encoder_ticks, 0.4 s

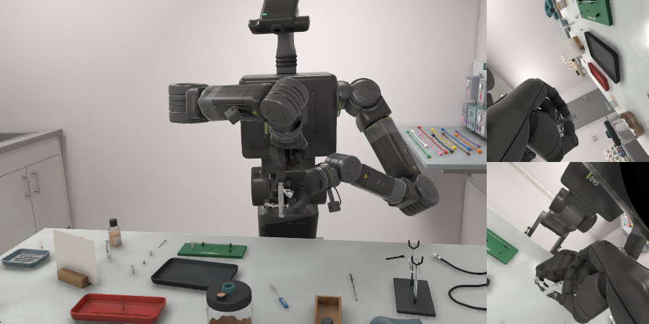R joints 97 8 -92 56 131 -115 -117, 437 -36 219, -5 0 -100, -99 10 5, 0, tips 18 40 106, 19 53 108, 6 44 66, -10 42 59, -22 41 54. L joints 27 25 -45 122 37 -39 -78, 446 -44 152, 91 -33 -24, 34 94 0, 0, tips 18 -35 106, 19 -55 108, 7 -45 63, -10 -43 56, -22 -42 51. Torso joints 369. Base. Camera 1378 -68 502, -97 -5 -24, -4 100 -4
3155,2134,1004,2687,3540,742,717,0,18,40,106,19,53,108,6,44,66,-10,42,59,-22,41,54,2356,2336,1532,3434,2474,1607,1165,0,18,-35,106,19,-55,108,7,-45,63,-10,-43,56,-22,-42,51,369,0,0,2048

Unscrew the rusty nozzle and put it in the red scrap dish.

3155,2134,1002,2688,3540,742,715,0,18,43,105,20,51,106,6,44,67,-10,42,59,-21,41,53,2356,2337,1532,3434,2476,1607,1165,0,20,-55,95,24,-34,90,7,-45,63,-10,-42,57,-22,-42,51,370,0,0,2048
